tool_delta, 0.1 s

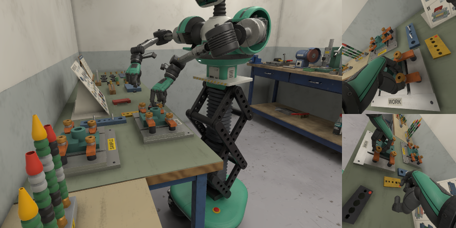R -193 250 1160, 0 100 -1, -13 -1 -99, 19, tips 16 23 107, 17 71 108, 6 44 74, -10 40 66, -22 39 59. L -60 298 975, 1 100 -1, 80 0 59, 22, tips 16 -27 125, 23 -65 125, 6 -64 125, -10 -41 57, -21 -40 52. Base. Camera 381, 0 33 94, 100 1 0

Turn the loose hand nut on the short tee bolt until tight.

R500500500500500500501t500499500i500500500m500500500r500500499l500499500 L500500500501501552485t499487497i499505498m500506498r499499499l500499499 B500500500
